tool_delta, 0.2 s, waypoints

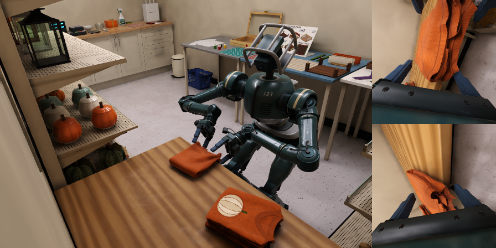R 24 725 1073, -43 52 -73, 38 85 38, 95. L 101 733 982, -81 32 -50, 23 95 23, 102. Base. Camera 1551, -3 49 87, 100 6 0

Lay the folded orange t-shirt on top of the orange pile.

R500496497500500500495 L501493497499500500492 B500500500
